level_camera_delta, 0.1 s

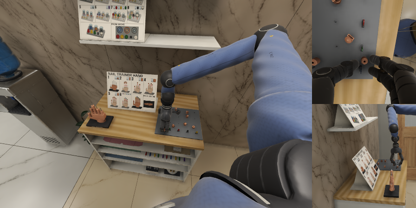R 61 691 501, -1 100 -7, -15 -7 -99, 22, tips 0 -23 177, 15 21 178, -15 22 178. Head -26 43. Camera 745, 0 69 72, 100 0 0

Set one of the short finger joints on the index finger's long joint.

R501506500500500500501t500500500i500500500m500501500 E501500
